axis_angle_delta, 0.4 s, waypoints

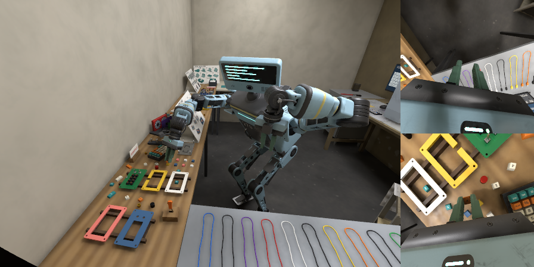R 738 -1 58, 42 17 -89, 38 -92 0, 17. L 433 383 252, -1 0 -100, -34 94 0, 26. Base. Camera 982 806 645, -43 -78 -46, -87 49 -1

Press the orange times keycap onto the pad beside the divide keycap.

right position: -0.6 -8.5 13.9; rotation: -0.23 0.55 0.81 5.3; gripper: 0.0
left position: 0.0 0.0 0.0
base: 0.0 0.0 0.0
